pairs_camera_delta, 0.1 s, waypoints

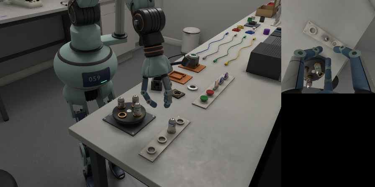R 69 27 746, 18 95 25, -57 30 -76, 35, tips 0 -25 146, 22 12 146, -22 13 147. Base. Camera 529, 0 -85 -53

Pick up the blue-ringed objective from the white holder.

position x=+28 y=+22 z=-1 rotation rx=+9.3 ry=-17.7 rz=+0.5 grip=-1 thumb thumb_x=+0 thumb_y=+1 thumb_z=+0 index index_x=+0 index_y=-1 index_z=+0 middle middle_x=+0 middle_y=+0 middle_z=+0 | base forward=+0 left=+0 turn_left=+0.0
